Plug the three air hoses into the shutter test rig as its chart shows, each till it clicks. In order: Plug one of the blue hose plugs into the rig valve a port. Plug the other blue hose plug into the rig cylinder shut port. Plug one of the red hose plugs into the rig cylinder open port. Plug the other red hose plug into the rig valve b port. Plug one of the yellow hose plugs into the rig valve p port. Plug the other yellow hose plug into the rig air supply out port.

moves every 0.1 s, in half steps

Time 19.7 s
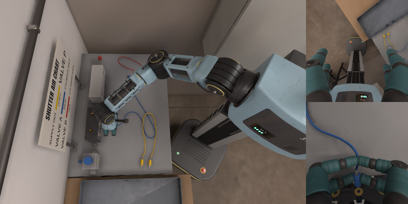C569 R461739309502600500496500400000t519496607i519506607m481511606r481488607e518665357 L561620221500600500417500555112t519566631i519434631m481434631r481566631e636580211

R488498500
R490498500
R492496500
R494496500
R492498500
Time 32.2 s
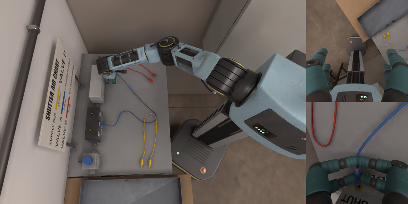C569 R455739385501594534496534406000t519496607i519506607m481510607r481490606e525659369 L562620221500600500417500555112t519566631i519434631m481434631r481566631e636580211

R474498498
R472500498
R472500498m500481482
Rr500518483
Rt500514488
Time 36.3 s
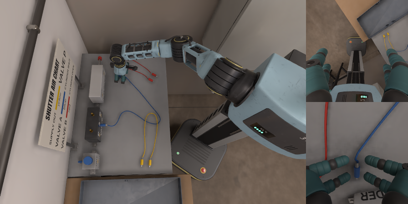C569 R469743384504600500484500401025t519480609i519520609m481520609r481480609e540662376 L561620221500600500417500555112t519566631i519434631m481434631r481566631e636580211

R500524502
R502524502
R502524500
R502522500
R504516500
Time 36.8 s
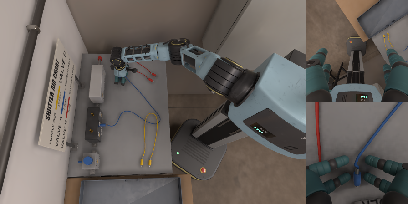C569 R469748384503600500483500401025t519480609i519520609m481520609r481480609e538664373 L561620221500600500417500555112t519566631i519434631m481434631r481566631e636580211

hold
hold
Rt500505500i500495500m500496501r500504501
hold
R504506500t500505500r500504501
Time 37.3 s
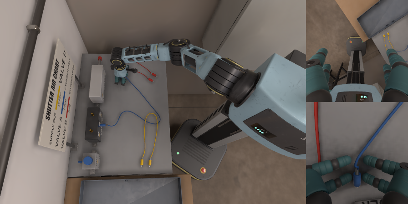C569 R469749384503600500483501401017t519484609i519517609m481516608r481484608e538665373 L561620221500600500417500555112t519566631i519434631m481434631r481566631e636580211

Rt500505500i500495500m500496501r500504501
Rt500505500i500495500m500496501r500504501
Rt500505500r500504501
Rt500505501i500496501m500502502r500498502
Rt500505500i500496500r500498501
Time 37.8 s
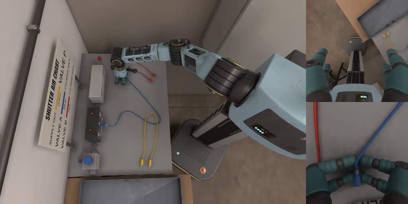C569 R469749384503600500483501401003t519492609i519511609m481513608r481487608e538665373 L561620221500600500417500555112t519566631i519434631m481434631r481566631e636580211

Rt500505500i500495500
Rt500505500i500495500
Rt500501500i500498500
Rt500506495i500491493m500492495r500509495
Rt500511490i500483485m500483487r500517487
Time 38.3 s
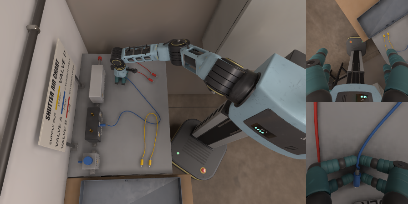C569 R469749384503600500483500401000t519494609i519509608m481512607r481487607e537665373 L561620221500600500417500555112t519566631i519434631m481434631r481566631e636580211

Rt500515485i500478477m500479480r500521480
Ri500479479m500480482r500520482
Rt500513488r500519483
Ri500481482
Rm500481483
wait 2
R504488502
R502472502
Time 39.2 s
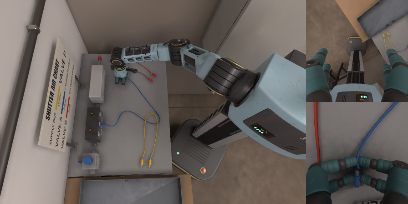C569 R469749384503600500483501401000t519495607i519507606m481511606r481489606e538665373 L561620221500600500417500555112t519566631i519434631m481434631r481566631e636580211

R498454500512492498500
R494444498528480496500
R482452500544468496500
R468466502550464498500
R460482504542470500500
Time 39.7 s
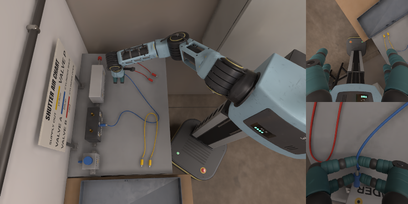C569 R465739385503597526501526403000t519495607i519507606m481511606r481488606e536659376 L561620221500600500417500555112t519566631i519434631m481434631r481566631e636580211

R462492504528480500500
R476496504514490500500
hold
hold
R504498500
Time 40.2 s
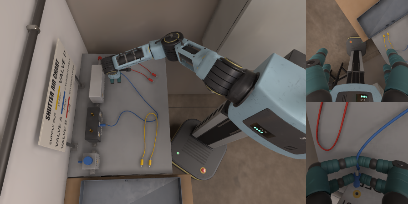C569 R461739385501594534508534406000t519495607i519507606m481511606r481488606e531658374 L561620221500600500417500555112t519566631i519434631m481434631r481566631e636580211

hold
hold
hold
hold
hold
hold
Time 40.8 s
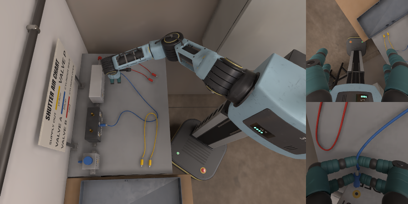C569 R461739385501594534507534406000t519495607i519507606m481511606r481488606e531658374 L561620221500600500417500555112t519566631i519434631m481434631r481566631e636580211

hold
R496500498
R488502498500502502500
R482500498
R482498498
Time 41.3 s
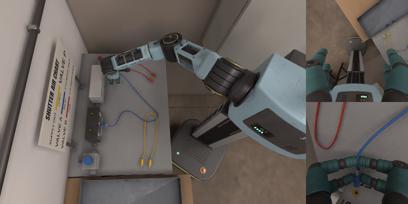C569 R459739385501594534507534406000t519495607i519507606m481511606r481488606e529658373 L561620221500600500417500555112t519566631i519434631m481434631r481566631e636580211

R486498498
R488498498
R490498500
R492498500
hold
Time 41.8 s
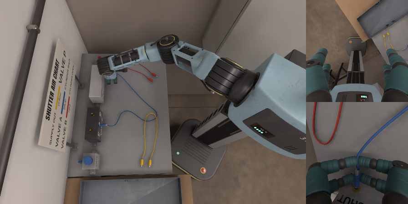C569 R455739385501594534506534406000t519495607i519507606m481511606r481488606e526658371 L561620221500600500417500555112t519566631i519434631m481434631r481566631e636580211

hold
R500498500
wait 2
R498498500
R494498500
R490498500
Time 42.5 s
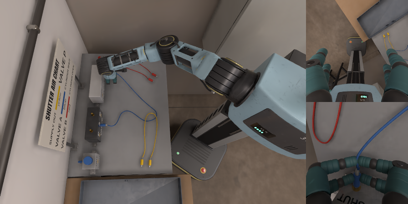C569 R455739385501594534506534406000t519495606i519507606m481511606r481488606e525658370 L561620221500600500417500555112t519566631i519434631m481434631r481566631e636580211

R488498498
R486498498
R484498498
R482498498
R480498498
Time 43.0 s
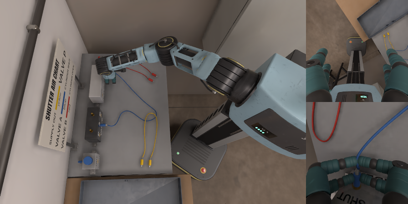C569 R454739385501594534506534406000t519495606i519507606m481511606r481489606e523658369 L562620221500600500417500555112t519566631i519434631m481434631r481566631e636580211

hold
hold
hold
hold
hold
R492498498t500511491i500483485m500483485r500517485
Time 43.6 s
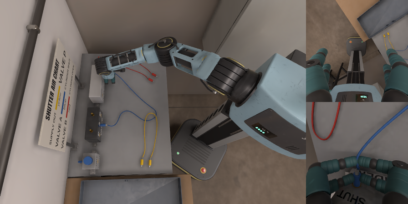C569 R453739385500594534506534406000t519495606i519507606m481511606r481488607e523658368 L562620221500600500417500555112t519566631i519434631m481434631r481566631e636580211

R494498498t500502497i500493494m500491494r500509494
R496500498t500490502i500506501m500503501r500498501
R498500498t500486502i500512502m500507502r500493502
R500500498t500486503i500513503m500508502r500493502
R506496498t500493501r500494502
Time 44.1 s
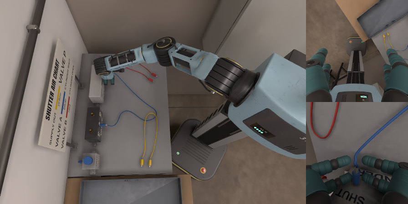C569 R452740384501594534506534406020t519481609i519517608m481517608r481482609e523658368 L561620221501600500417500555112t519566631i519434631m481434631r481566631e636580211

R514480494i500503501m500503501
R520462490500502500500t500501500r500499500
R532448486498516500500r500501500
R540446486496532500500m500499500
R548458488494556500500
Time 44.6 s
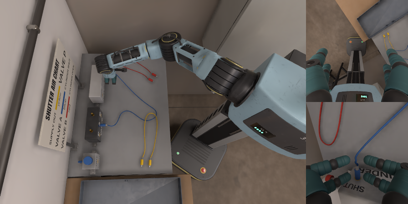C569 R457731382504594533496533406021t519481609i519519609m481519609r481481609e527656373 L561620221500600500417500555112t519566631i519434631m481434631r481566631e636580211

R548470494494574500500t500498500i500501500m500501500r500499500
R550482498492586500500
R548490502492590500500t500499500
R548496504492590502500i500501500
R546498506494590504500
